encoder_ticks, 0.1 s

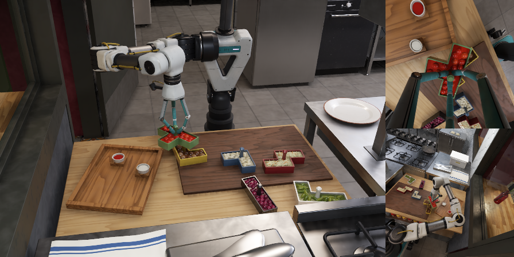R joints 113 66 -88 104 -80 102 102, 501 -291 926, -2 3 -100, -46 89 4, 8, tips 0 -9 199, 10 6 199, -8 6 199. Torso joints 214. Base. Camera 1754 -418 1683, -85 13 -51, 15 99 0
3331,2797,1045,3228,1140,3203,3207,8,0,-9,199,10,6,199,-8,6,199,214,0,0,2048

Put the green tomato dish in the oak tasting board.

3332,2852,1045,3173,1119,3211,3374,21,0,10,191,-18,-11,185,18,-9,185,214,0,0,2048
